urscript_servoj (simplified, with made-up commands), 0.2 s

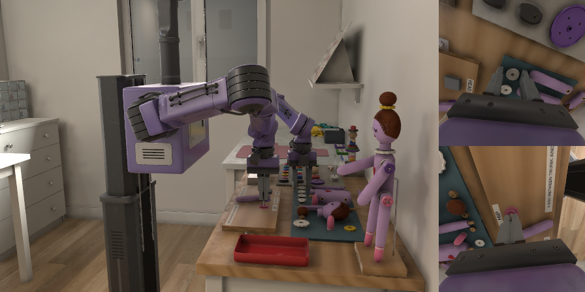R joints 109 23 65 123 -63 -78 28, 336 -23 54, 1 1 -100, -100 0 -1, 4. L joints 99 52 67 114 -66 -87 7, 448 188 29, 1 0 -100, 98 18 1, 37. Torso joints 679. Base. Camera 451 -1228 438, -20 96 -19, 98 20 -2
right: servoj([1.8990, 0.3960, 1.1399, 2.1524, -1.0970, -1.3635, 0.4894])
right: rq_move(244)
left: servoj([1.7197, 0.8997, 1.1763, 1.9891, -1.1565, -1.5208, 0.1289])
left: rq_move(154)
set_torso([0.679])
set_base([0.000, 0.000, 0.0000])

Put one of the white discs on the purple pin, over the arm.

right: servoj([1.8536, 0.3902, 1.1186, 2.1266, -1.1328, -1.3382, 0.4681])
right: rq_move(255)
left: servoj([1.7172, 0.8940, 1.1782, 1.9741, -1.1482, -1.5220, 0.1187])
set_torso([0.678])
set_base([0.000, 0.000, 0.0004])
